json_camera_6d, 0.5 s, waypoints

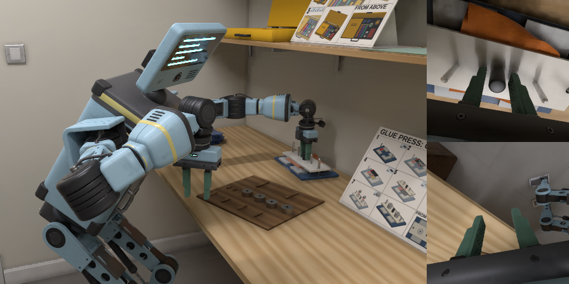R -41 128 1026, -1 96 28, -96 -9 26, 40. L 398 60 1773, 1 96 27, 27 26 -93, 33. Base. Camera 613, 0 -96 -28
{"right": {"position": [-0.041, 0.128, 1.026], "rotation": [-0.279, 0.264, -0.923, -0.960, -0.088, 0.265], "gripper": 0.040}, "left": {"position": [0.398, 0.060, 1.773], "rotation": [0.963, -0.081, 0.258, 0.271, 0.259, -0.927], "gripper": 0.033}, "base": [0.000, 0.000, 0.000]}

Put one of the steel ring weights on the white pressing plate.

{"right": {"position": [-0.041, 0.128, 1.026], "rotation": [-0.279, 0.264, -0.923, -0.960, -0.088, 0.265], "gripper": 0.040}, "left": {"position": [0.390, 0.024, 1.752], "rotation": [0.963, -0.080, 0.259, 0.271, 0.259, -0.927], "gripper": 0.033}, "base": [0.000, 0.000, 0.000]}
